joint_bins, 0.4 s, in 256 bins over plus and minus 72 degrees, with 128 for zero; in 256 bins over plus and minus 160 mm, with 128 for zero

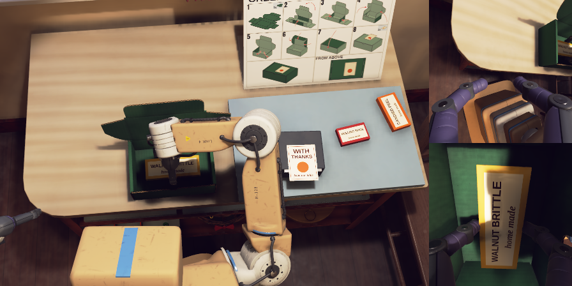R joints 137 17 -118 106 -66 32 12, 395 -168 47, 0 0 -100, -96 26 0, 52, tips 0 -34 146, 0 35 146. L joints 150 61 -100 134 -62 27 -96, 359 207 164, 33 -47 -82, -18 -88 44, 35, tips 0 26 146, 0 -25 146. Torso joints 274. Base. Camera -77 -102 1389, 34 -14 -93, -36 -93 1

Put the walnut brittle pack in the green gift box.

123 128 124 130 133 121 131 76 128 128 128 128 128 128 128 128 128 128 128 128 128 70 128 128 128 128 128 128 128 128 128 128
